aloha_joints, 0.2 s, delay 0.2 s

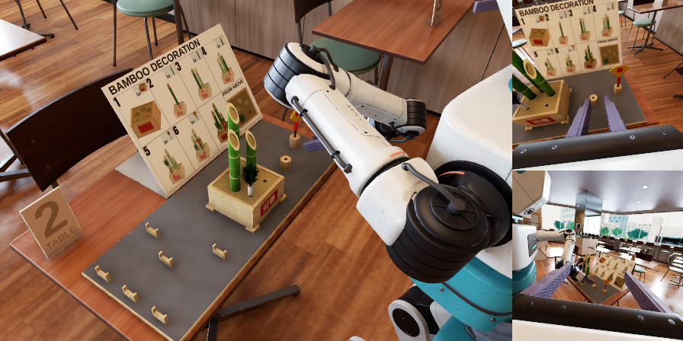R joints -22 54 64 104 -36 90 -50, 326 -385 1084, 45 89 -7, 89 -45 -2, 128. L joints 101 -7 -118 105 -128 94 134, 484 -14 816, 76 20 -62, 26 -97 0, 30. Torso joints 256. Base. Camera -74 598 1464, 58 -46 -67, -61 -79 0
[1.755, -0.121, -2.051, 1.836, -2.226, 1.635, 2.339, 0.24, -0.376, 0.950, 1.108, 1.814, -0.633, 1.571, -0.869, 1.00, 0.256, 0.000, 0.000, 0.000]

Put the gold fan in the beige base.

[1.699, -0.193, -2.079, 1.579, -2.299, 1.446, 2.151, 0.24, -0.376, 0.950, 1.108, 1.814, -0.632, 1.571, -0.870, 1.00, 0.256, 0.000, 0.000, 0.000]
